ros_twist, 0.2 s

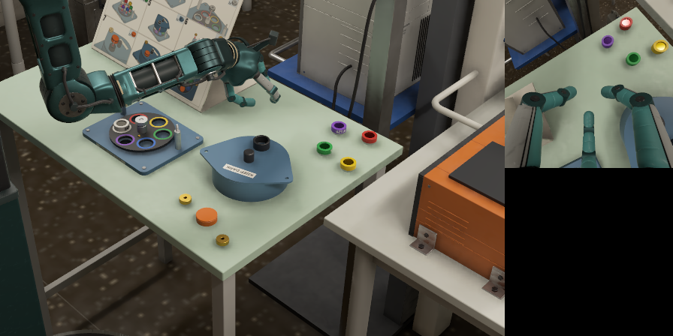R 528 -37 991, 56 -5 -83, -67 -62 -41, 46, tips 0 -31 152, 27 15 152, -27 16 152. Base. Camera -424 -1254 1979, 48 63 -61, 80 -60 1

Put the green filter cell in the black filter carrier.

twist: {linear: {x: 0.000, y: 0.000, z: 0.000}, angular: {x: 0.00, y: 0.00, z: 0.00}}
gripper: {position: 0.045}
thumb: {thumb_x: 0.000, thumb_y: 0.000, thumb_z: 0.000}
index: {index_x: 0.000, index_y: 0.000, index_z: 0.000}
middle: {middle_x: 0.000, middle_y: 0.000, middle_z: 0.000}
cmd_vel: {linear: {x: 0.214, y: 0.000}, angular: {z: 0.00}}
